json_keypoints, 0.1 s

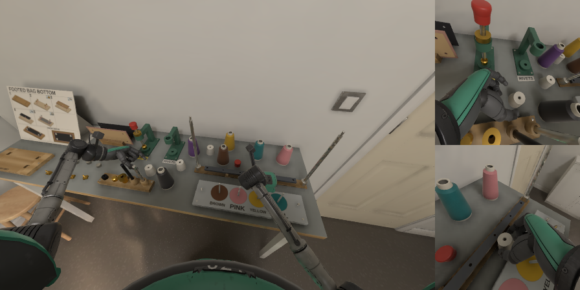R 443 -151 36, 39 15 -91, 16 -98 -10, 21, tips 15 20 124, 15 68 125, 7 44 70, -10 40 62, -21 40 56. L 480 394 64, -17 -71 -68, -96 -3 28, 43, tips 15 -7 124, 16 -86 125, 6 -43 75, -10 -40 66, -21 -39 60. Base. Head 4 44. Camera 89 6 596, 71 5 -71, 7 -100 0
{"right": {"points": [396.1, -169.4, 145.3, 439.9, -131.0, 38.4, 446.3, -171.2, 34.4], "thumb": [15.0, 19.9, 124.4], "index": [14.8, 68.0, 125.3], "middle": [6.7, 43.7, 70.2], "ring": [-9.7, 40.2, 62.0], "little": [-20.9, 39.5, 56.4]}, "left": {"points": [500.8, 479.8, 145.7, 450.0, 393.3, 72.8, 510.3, 395.2, 55.5], "thumb": [15.4, -7.0, 124.3], "index": [15.5, -86.0, 125.2], "middle": [6.2, -43.4, 74.8], "ring": [-9.9, -40.2, 66.1], "little": [-20.9, -39.4, 59.9]}, "base": [0.0, 0.0, 0.000], "head": [0.069, 0.768]}

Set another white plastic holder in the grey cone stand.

{"right": {"points": [396.1, -169.4, 145.4, 441.0, -138.3, 37.8, 445.1, -163.8, 35.3], "thumb": [16.1, 38.8, 120.4], "index": [17.8, 51.0, 121.0], "middle": [6.6, 43.7, 67.2], "ring": [-9.7, 40.2, 59.0], "little": [-20.9, 39.5, 54.4]}, "left": {"points": [500.8, 479.9, 145.7, 450.1, 393.4, 72.8, 510.2, 395.3, 55.5], "thumb": [15.4, -6.9, 124.3], "index": [15.5, -86.2, 125.2], "middle": [6.5, -43.4, 74.7], "ring": [-9.8, -40.5, 66.1], "little": [-20.6, -39.4, 60.1]}, "base": [-0.1, 0.0, 0.000]}
